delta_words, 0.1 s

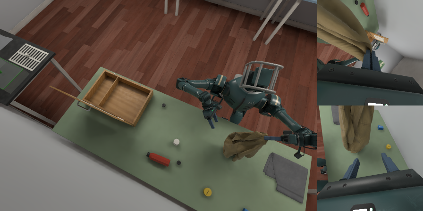R 364 1085 343, 41 63 -66, -54 -42 -73, 65. L 587 923 205, -88 46 16, -48 -86 -19, 3. Base. Camera 2235, -1 91 40, 100 1 0

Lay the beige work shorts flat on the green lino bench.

R left 7 down 12 tipaway 1 ccw 2 tipright 7 L up 1 tipaway 0 close 3
